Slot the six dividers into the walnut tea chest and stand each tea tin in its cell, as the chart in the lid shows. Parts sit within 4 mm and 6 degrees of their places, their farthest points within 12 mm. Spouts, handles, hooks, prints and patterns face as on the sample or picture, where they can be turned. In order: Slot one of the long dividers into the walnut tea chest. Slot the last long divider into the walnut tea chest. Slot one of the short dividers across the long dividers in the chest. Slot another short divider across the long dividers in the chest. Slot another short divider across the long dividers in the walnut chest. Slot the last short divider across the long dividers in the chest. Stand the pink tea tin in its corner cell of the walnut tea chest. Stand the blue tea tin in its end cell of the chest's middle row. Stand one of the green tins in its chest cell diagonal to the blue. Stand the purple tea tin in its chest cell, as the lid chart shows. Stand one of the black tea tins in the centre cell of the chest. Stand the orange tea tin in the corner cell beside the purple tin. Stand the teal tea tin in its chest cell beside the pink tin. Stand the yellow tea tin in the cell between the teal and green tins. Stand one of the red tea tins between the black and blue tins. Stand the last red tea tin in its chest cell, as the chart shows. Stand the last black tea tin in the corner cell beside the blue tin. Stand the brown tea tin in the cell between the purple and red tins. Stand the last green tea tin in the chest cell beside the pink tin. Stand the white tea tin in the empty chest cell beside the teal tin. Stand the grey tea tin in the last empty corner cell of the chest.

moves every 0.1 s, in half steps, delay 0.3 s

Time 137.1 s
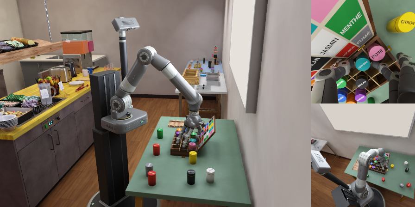C519 R556696629498600499417498444054t500460676i530609669m500538679r470609669e485563653

R490494403500562500500
R486502392500570500500i500502498r500502498
R488502390500572500500
R487506408500560500500e514520464
R492512432499542499500
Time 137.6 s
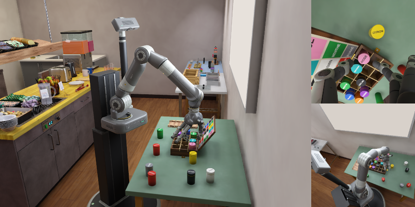C519 R554689611498600500402498483055t500460676i530623658m500538679r470624658e485564649

R494522462499524499500
R498528487
R500518497
hold
hold
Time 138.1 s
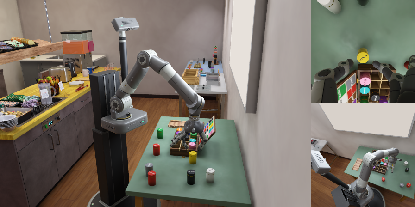C519 R552693592498600501403498525055t500460676i530625657m500538679r470624657e489569642

hold
R500518500500502500500t500504500m500495500
R500536500t500505500m500494500
R500536500t500505500
R500526500t500505500m500494500
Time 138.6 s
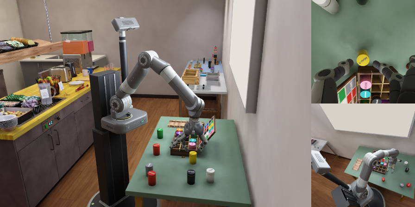C519 R552695592498600500403498524055t500460676i530625657m500538679r470624657e489570641

Rt500505500m500494500
Rt500505500m500494500
R500492500t500502500m500499500
R500480503t500503499i500499501m500494498r500499501
R500446508499496501500t500507498i500494505m500488496r500493506
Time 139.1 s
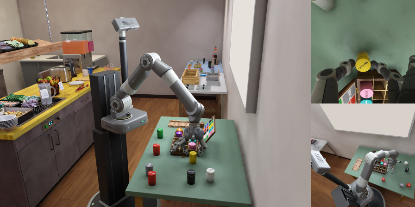C519 R552702592498600501403498525041t500466676i530625657m500530679r470624657e492572640

R502414521499490501500t500510497i500493506m500483494
R507400554500474500500i500493506r500492506
R513408586500460500500t500510497i500492506r500492506
R518442610500448500500i500492506m500485496r500492506
R520474622501440501500i500492506r500492505
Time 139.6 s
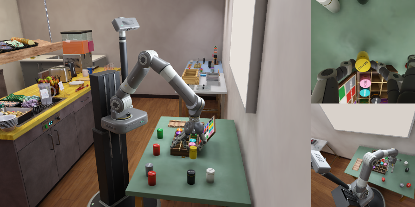C519 R552688595498600500402498519038t500468676i530619662m500528678r470619662e485565647

R518494627501438501500i500492505r500492505
R518500624501440501500i500492505r500492505
R513506606501450501500r500492505
R513512577501462501500i500494503r500492505
R507524542500478500500
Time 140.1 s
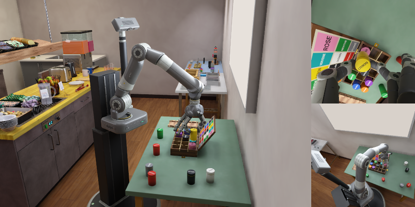C519 R557677627499600499406498467037t500468676i530608670m500529678r470607670e477559658

R503530517i500495502r500496502
R500520506i500495502
R499508501503500500500i500495502
hold
Ri500497501r500498500
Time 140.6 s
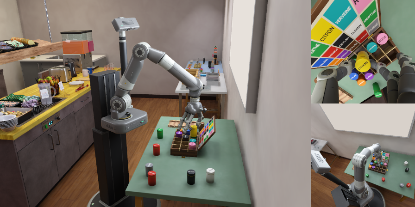C519 R559683641498600498416497445037t500468676i530600674m500529678r470598675e480559660

R500502497
R497518497e505506489
R496536499r500499501
R497540497
R500536500
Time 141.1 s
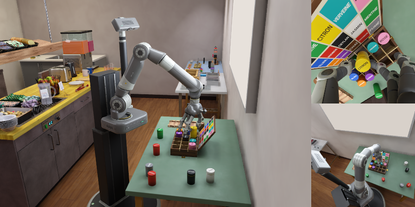C519 R559684641498600499416498445037t500468676i530594676m500529678r470595676e480560659

R500540500
R499546499
R500540500
R500526500
R500512500
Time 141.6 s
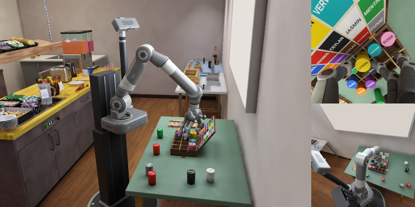C519 R559695641498600499416498445037t500468676i530594676m500529678r470595677e486563657

hold
hold
R499500501t500507498m500488497
R499502501t500502499m500496499
R500502500t500499500m500501500
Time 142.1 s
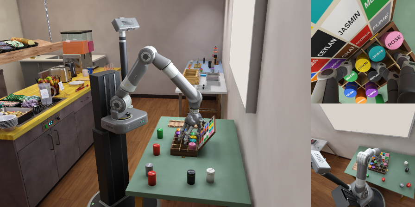C519 R559700641498600499416498445037t500468676i530594676m500529678r470595677e488565656

Rt500498500m500502500
Rt500497500m500503500
R500494500t500496500m500504500
R499472499t500492500i500514493m500508500r500515492
R496450496500498500500t500494500i500520489m500506500r500517491
R487446482500492500500t500496500r500517490
R473456461500486500500i500515490r500514490
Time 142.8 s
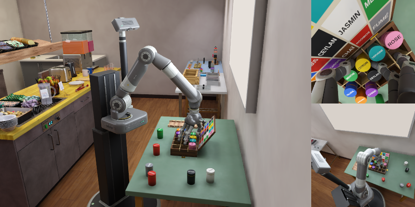C519 R559698641498600499416498445047t500463675i530596675m500534678r470597676e487564657

R455476434501478501500i500512491r500511492
R442494413501470501500i500510492r500511491
R434500403500468500500
R433500402500466500500r500505496
R430500402500464500500i500502499
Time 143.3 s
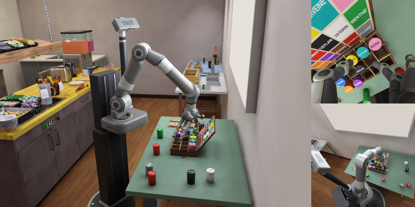C519 R549689627499600499427498432055t500460675i530621660m500538678r470620661e477559654

R430500402499466501500
R432500400499466501500
R432498400499466501500r500501499
R430500399499466501500
R432500400500464500500e476506458
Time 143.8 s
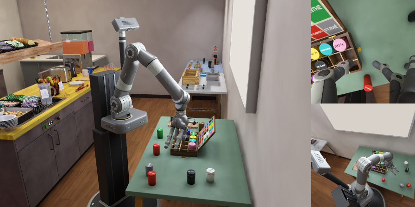C519 R530689600499600499453499412055t500460675i530625657m500538678r470624658e468558646

R432500400500464500500e474508454
R432500400499466501500
R433500402497466500500
R433498402499466499500
R430498402500466500500
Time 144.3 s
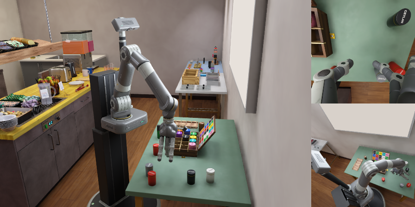C519 R513689575500600499482499402055t500460675i530625657m500538678r470623658e463559637

R433502405499466501500
R445506421499472501500
R461512442497480500500
R479522467497488500500
R491528486
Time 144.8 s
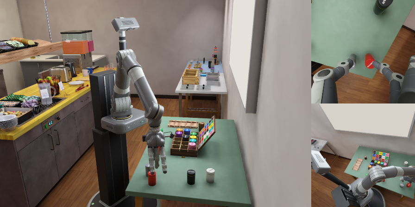C519 R493689547500600499516499401055t500460675i530625657m500538678r470623658e456566622

R499518499
hold
R500498500500500500500
hold
hold
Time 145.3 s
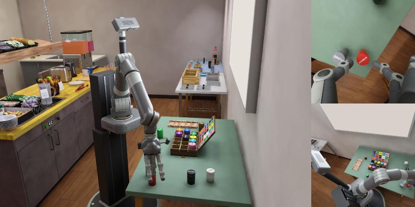C519 R490694543500600498522498402055t500460675i530625657m500538678r470623658e456568618

R501520501t500504500m500496500
R503536503500502500500m500495500
R503538500m500495500
R501526499t500504500m500495500
R499512501t500504500m500495500
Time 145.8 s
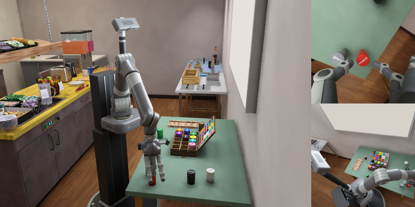C519 R491698543500600498521498402051t500462675i530625657m500536678r470623658e457570616

Rt500504500m500495500
R500498500t500504500m500495500
R501492501t500499500m500499500
R506466508500502500500t500503499i500499501m500494498r500501499
R511436521500506500500t500506498i500495504m500489496r500497502
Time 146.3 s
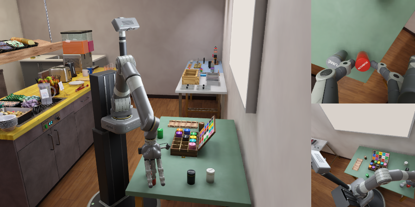C519 R491701543500600498521498402040t500466676i530625657m500530678r470623658e457571614

R523414549500514500500t500510497i500493506m500485495r500493506
R537410575500522500500t500510498i500493506r500491507
R550432596500528500500i500492506r500493505
R555464606501532499500i500492506r500494504
R556488607503534500500i500492506r500493505
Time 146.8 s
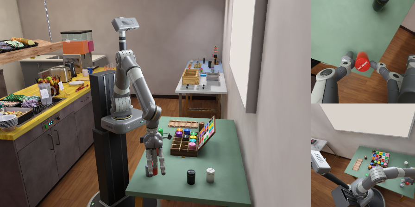C519 R496684552500600498511497401038t500467675i530619662m500528677r470616665e456562628

R555498609501534501500i500492505r500492505
R556500610501532501500i500492505
R556500610503532500500r500498501
R556500607501532499500i500494503r500497501
R556500607501532499500
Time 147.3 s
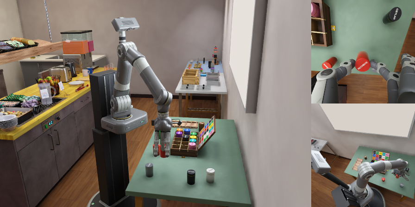C519 R509680579500600497482497402038t500467675i530608670m500528677r470606671e458556643

R556500610501532499500i500495503r500496502
R555500609501532501500i500495502r500495502
R556500607501532501500
R556500607501534499500r500496502
R555500609501534499500i500497501r500496502e513502512
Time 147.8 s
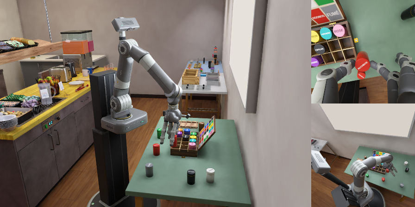C519 R526680612499600498450497413038t500467675i530600674m500528677r470600674e459553656

R555498609501532499500
R556500604501532499500
R554500603501532499500
R542500583501526499500
R530502561501518499500
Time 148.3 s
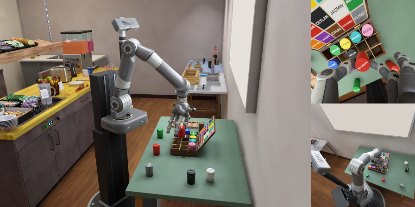C519 R542680642499600498426498433038t500467675i530595676m500528677r470595676e464553661

R517510532501510499500
R506516511
R501512501
R500504500
hold
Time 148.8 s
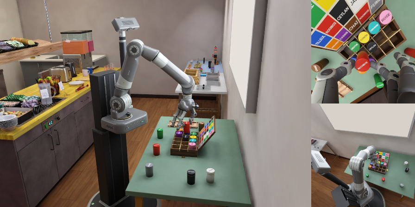C519 R549682656499600498417498445038t500467675i530595676m500528677r470594677e470555662

hold
R497518497501500501500
R496536496
R498540496
R499536499
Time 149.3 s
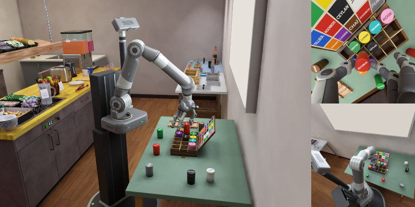C519 R549684656499600499417498445038t500467675i530595676m500528677r470594677e471556662

R497542500500498500500
R499546501
R500538500500500500500
R500526500
R499514499
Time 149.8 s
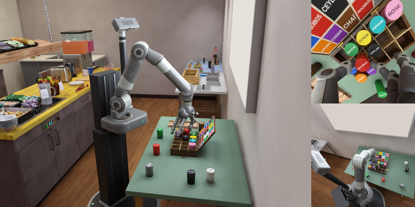C519 R549694656498600499417498444038t500467675i530595676m500528677r470594677e476558660

hold
R500498500
hold
hold
hold
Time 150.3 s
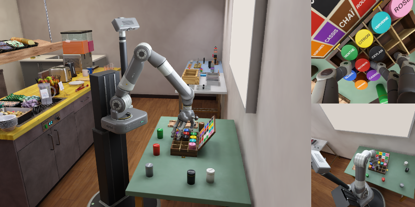C519 R549699656498600499417498444038t500467675i530595676m500528677r470594677e481560658

R500500500t500505499m500493499
R500502500t500501500m500499500
Rt500498500m500501500
Rt500497500m500502500
Rt500496500m500503500
R499496499t500493500i500509496m500508500r500509496
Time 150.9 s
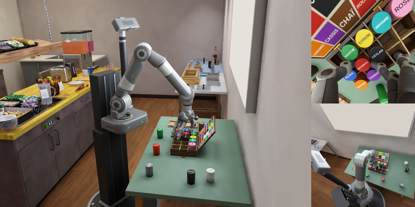C519 R549700656498600499417498444041t500465676i530595676m500530678r470594677e481560658

R499474499t500495500i500517491r500517491
R496454499i500517491r500521487
R483454489i500516489r500519487
R465466476500498500500i500515489r500513490
R442482457500496500500i500512491r500510492
R420494442500494500500
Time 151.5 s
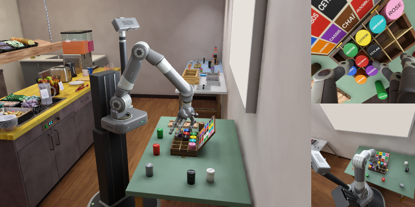C519 R547692655498600499417498444054t500460675i530612667m500538678r470614665e474557660

R407500435i500503497
R404500432500496503500
R404500432500494503500r500501499
R404500432500494500500i500504496
R404500432499494501500
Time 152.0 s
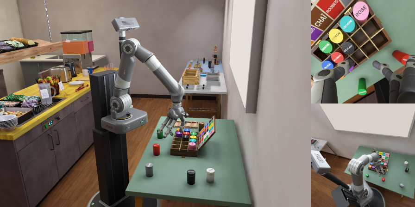C519 R525690639499600499419498441055t500460675i530622659m500538678r470624658e459552662

R409500437499494501500
R426506447
R445514462499498501500
R471522478
R488526492
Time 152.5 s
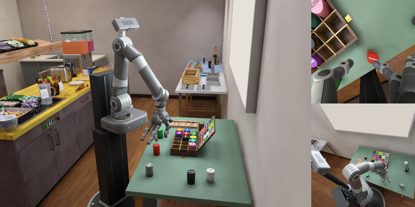C519 R503690623499600500423499437055t500460675i530622660m500538678r470624657e449550665

R497518497
R500506500
hold
hold
R503518500500498500500t500504500i500503497m500496500
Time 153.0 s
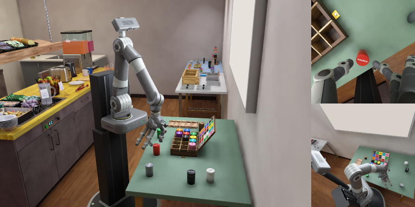C519 R497695619499600499423498436055t500460675i530622660m500538678r470624657e450550662

R504534498m500495500
R503534497t500504500
R500524500t500504500m500495500
R499512501t500504500m500495500
Rt500504500m500495500
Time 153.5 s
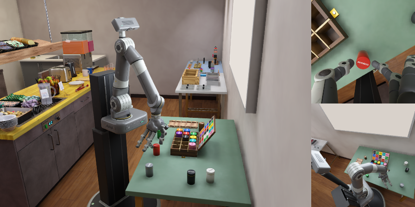C519 R497700619498600499424498435049t500462676i530621660m500535678r470624657e453551659

R500498500t500504500m500495500
R501490501500498500500t500500501m500499500
R510462504500492500500t500503499i500503498m500494498r500498502
R526432510500482500500t500507498i500499501m500488496r500493506
R555412524500458500500t500510497i500494505m500485495
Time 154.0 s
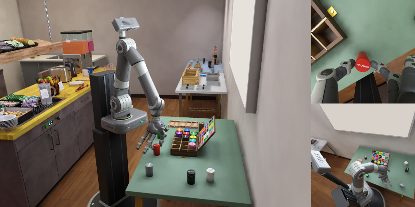C519 R497701619499600499424498435041t500466676i530621660m500530678r470624657e454552657

R585410538500434500500i500492506r500492506
R606438545500418500500t500510498i500491507r500492506
R611472549501412501500i500492506r500492506
R598492542501424501500i500492505r500492505
R575500531501444499500r500492505
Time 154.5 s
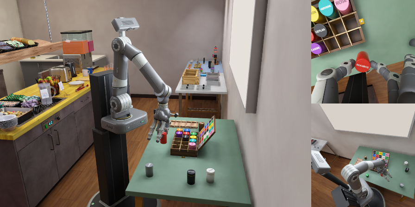C519 R515681627500600497462498408038t500467675i530614666m500528677r470616664e448550666

R542510520501468499500i500497502r500492505
R516518507501486499500i500495503r500492505
R503514500i500494503r500492505
Ri500497502
Ri500497501
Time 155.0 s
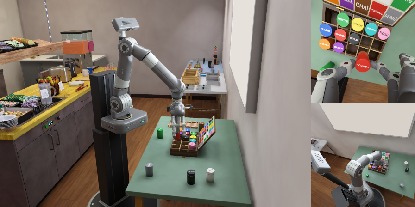C519 R532682634500600498507498400038t500468676i530607671m500528677r470604672e458552661

R500500500i500497501r500499500
R500504500i500498501
R499520499500502500500i500496502
R500538497500504500500i500496502r500498501
R500542497i500497501r500497501
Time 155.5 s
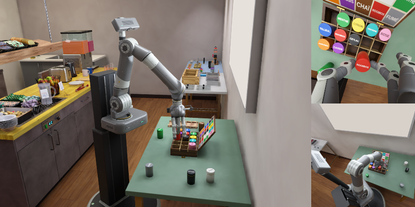C519 R532683634500600498507498400038t500468676i530600674m500528677r470598675e459552661

R499538499
R500540500500500500500i500498500r500498501e523510475
R500544500
R500538500
R499526501
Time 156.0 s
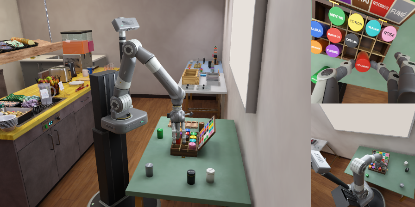C519 R531694634500600498505499400038t500468676i530596676m500528677r470595676e465555656

R499512501
hold
R499500499
hold
hold
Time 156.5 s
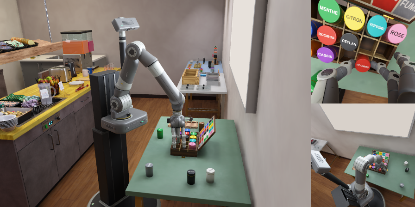C519 R531700634500600499505499400038t500468676i530594676m500528677r470595676e469556653

hold
R500502500t500505499m500493499
Rt500499500m500499500
R500502500t500498500m500501500
Rt500497500m500502500
Rt500496500m500504500
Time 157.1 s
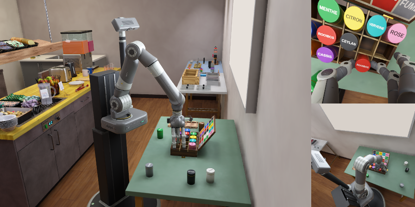C519 R531700634500600499505499400038t500468676i530594676m500529678r470595676e469556653

R500496500t500493500i500509496m500507500r500508496
R501472499t500495500i500516491m500507500r500517491
R501450496500498500500i500522488r500519489
R501448479499486501500i500519487r500516490
R504462455497470500500i500514489r500510492
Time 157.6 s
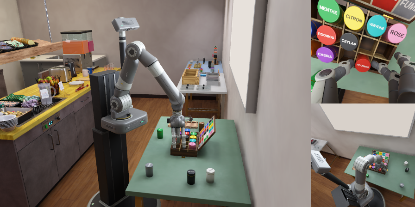C519 R531700634500600499505499400049t500462676i530598674m500534678r470598675e469556653

R510480425497452500500r500509492
R511494401496436499500i500507494r500508493
R513500386494428497500
R513500384494426497500i500507494r500504497
R512500385496426496500
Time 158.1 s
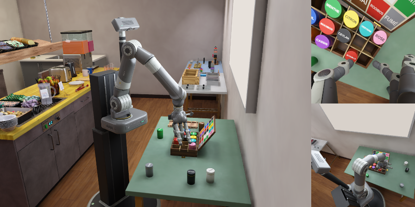C519 R533689618501600496539496408055t500460676i530618663m500538678r470621660e464555651

R512500385496428496500i500503497
R512500385496428493500
R512500388496428493500
R512500388497428494500i500503497
R513500386498428493500
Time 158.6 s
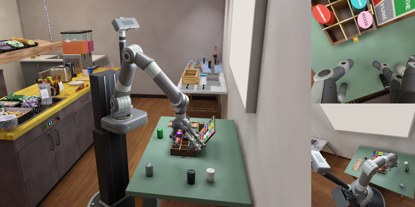C519 R537689586508600496589491455055t500460676i530623659m500538678r470625657e465562633

R513500386501428493500
R512500388500428494500
R511504401500436494500
R509512420500450494500
R505518450498468496500
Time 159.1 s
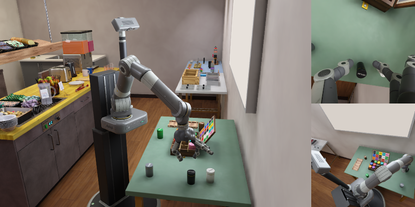C519 R540689555514599504596485522055t500460676i530622659m500538678r470625657e463577609

R504526479499486499500e499530475
R503522494499496499500
hold
hold
hold
